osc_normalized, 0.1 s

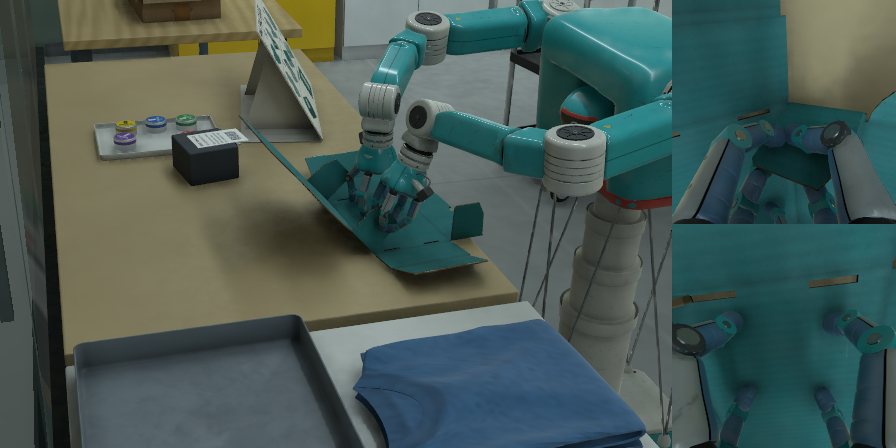R 530 -28 815, 0 1 -100, -72 70 1, 85, tips 0 -50 123, 48 0 123, 0 48 123, -45 0 123. L 563 142 850, 36 2 -93, 63 73 26, 5, tips 0 9 121, 7 0 120, 0 -10 122, -7 0 120. Base. Camera 1047 1610 1629, -23 -86 -45, -97 25 2

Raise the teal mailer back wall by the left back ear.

[0.001, 0.003, 0.019, 0.000, 0.000, 0.000, -0.36, 0.000, 0.000, 0.000, 0.000, 0.000, 0.000, 0.000, 0.000, 0.000, -0.007, 0.000, 0.000, 0.001, 0.000, 0.050, 0.002, -0.026, 0.007, 1.00, 0.000, 0.000, 0.000, 0.000, 0.000, 0.000, 0.000, 0.000, 0.000, 0.000, 0.000, 0.000, 0.000, 0.000, 0.000]
